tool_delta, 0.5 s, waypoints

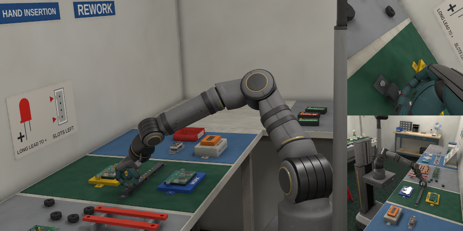R -168 508 1269, 8 98 15, -86 -1 51, 0, tips 15 31 90, 16 46 92, 6 36 57. Camera 527, -2 23 97, 100 7 0

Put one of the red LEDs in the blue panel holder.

R482484478493500464501t500502499i500498499m500500500
